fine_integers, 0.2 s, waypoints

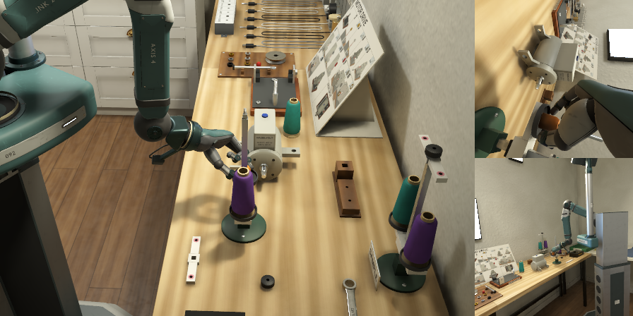R 390 358 122, 75 7 -66, -7 100 3, 21, tips 15 21 125, 15 72 125, 6 43 71. Base. Camera 914 -401 848, -46 65 -60, 81 58 0
39007,35794,12236,-660,22888,733,2085,1483,2143,12455,1523,7154,12513,638,4302,7093,0,0,0

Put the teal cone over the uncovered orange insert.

36737,35535,14270,-1087,22833,886,2051,1491,2176,12459,1523,7250,12513,637,4309,7395,-22,1,-2
